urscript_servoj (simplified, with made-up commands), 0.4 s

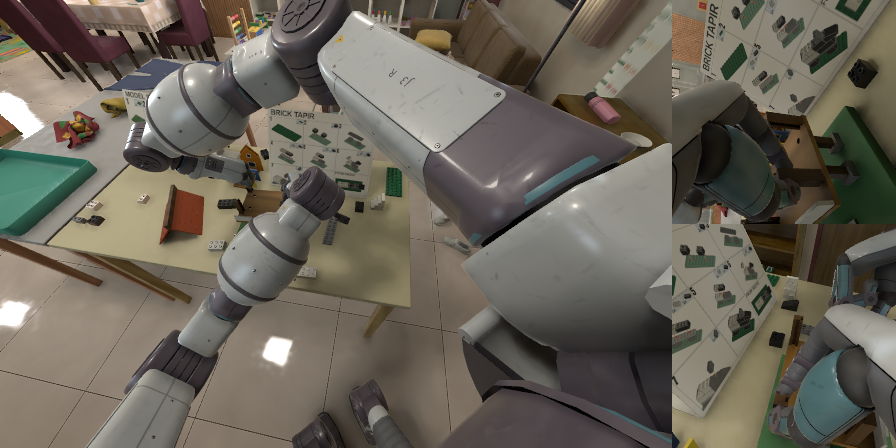R joints 120 5 -121 71 93 -104 -160, 783 -49 142, 33 -26 -91, -63 -77 -1, 2, tips 22 41 153, 24 70 155, 9 56 78. L joints 61 5 -61 112 -16 -104 12, 635 -116 142, 35 52 -78, -86 51 -4, 0, tips 23 -43 153, 25 -72 155, 9 -56 78. Torso joints 463. Base. Head -30 55. Camera 188 -36 651, 50 -29 -82, -50 -87 0
right: servoj([2.0912, 0.0829, -2.1170, 1.2370, 1.6240, -1.8117, -2.7875])
right: rq_move(252)
right: set_thumb([0.022, 0.041, 0.153])
right: set_index([0.024, 0.070, 0.155])
right: set_middle([0.009, 0.056, 0.078])
left: servoj([1.0590, 0.0956, -1.0730, 1.9582, -0.2747, -1.8128, 0.2067])
left: rq_move(254)
left: set_thumb([0.023, -0.043, 0.153])
left: set_index([0.025, -0.072, 0.155])
left: set_middle([0.009, -0.056, 0.078])
set_torso([0.463])
set_base([0.000, 0.000, 0.0000])
set_head([-0.5246, 0.9589])

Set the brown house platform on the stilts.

right: servoj([2.0887, 0.0751, -2.1333, 1.2305, 1.6281, -1.7966, -2.7910])
right: rq_move(254)
right: set_thumb([0.023, 0.058, 0.147])
right: set_index([0.026, 0.056, 0.150])
left: servoj([1.0529, 0.0986, -1.0760, 1.9512, -0.2788, -1.8024, 0.2124])
left: set_thumb([0.025, -0.059, 0.148])
left: set_index([0.026, -0.059, 0.149])
set_base([0.000, 0.000, -0.0001])
